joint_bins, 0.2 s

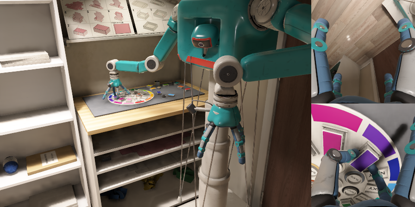R joints 19 21 53 63 -2 -91 38, 331 -626 36, 0 0 -100, 4 -100 0, 25, tips 0 -18 123, 90 0 114, 0 21 122, -90 0 114. L joints 19 77 -35 116 -107 80 -51, 344 424 198, 0 0 -100, 0 -100 0, 126, tips 0 73 123, 73 0 123, 0 -73 123, -73 0 123. Torso joints 618. Base. Camera 753 869 550, -40 -85 -35, -90 44 -4

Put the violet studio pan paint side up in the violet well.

128 128 128 129 128 127 128 43 128 127 128 128 128 128 128 128 128 128 128 128 128 128 128 128 128 128 128 255 128 128 128 128 128 128 128 128 128 128 128 128 128 128 128 128
